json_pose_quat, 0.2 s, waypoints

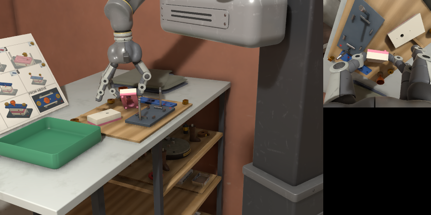R 618 1 87, -2 -3 -100, 47 88 -4, 52, tips 0 -39 176, 30 99 175, 0 36 178, -30 95 176. Base. Camera -502 586 470, 79 -51 -33, -55 -84 -3
{"arm": {"position": [0.618, 0.001, 0.087], "rotation": [0.004, -0.243, -0.970, 0.018], "gripper": 0.052, "thumb": [0.000, -0.039, 0.176], "index": [0.030, 0.099, 0.175], "middle": [0.000, 0.036, 0.178], "ring": [-0.030, 0.095, 0.176]}, "base": [0.000, 0.000, 0.000]}

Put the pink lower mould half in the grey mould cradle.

{"arm": {"position": [0.620, 0.012, 0.101], "rotation": [0.000, -0.186, -0.983, 0.006], "gripper": 0.037, "thumb": [0.000, -0.032, 0.174], "middle": [0.000, 0.025, 0.176], "ring": [-0.030, 0.095, 0.175]}}
